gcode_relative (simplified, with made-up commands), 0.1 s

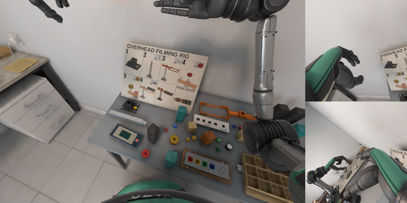R 470 -78 504, -34 94 1, 94 34 -1, 96, tips 15 -12 123, 21 106 124, 4 106 125, -13 107 122, -28 104 102. L 505 192 473, 39 -16 -91, -92 5 -40, 34, tips 15 -22 124, 24 -71 125, 6 -72 125, -10 -40 66, -21 -39 59. Base. Head -5 46. Camera 115 -7 564, 63 -6 -78, -9 -100 1

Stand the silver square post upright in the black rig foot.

T2 G91 G1 X-1.9 Y-11.6 Z-22.1 A2.6 B3.5 C-3.7 S36.9
